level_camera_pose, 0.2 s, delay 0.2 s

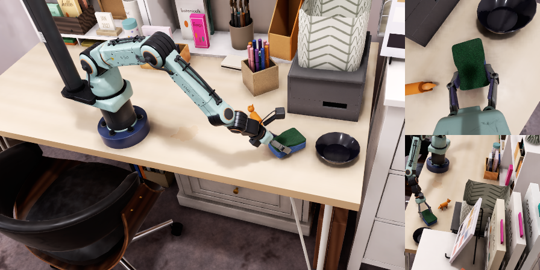R 108 806 766, 58 77 28, 43 0 -90, 50. Camera 1584, -10 69 72, 99 15 0
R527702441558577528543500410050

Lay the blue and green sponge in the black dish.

R528697442558577528543500410048
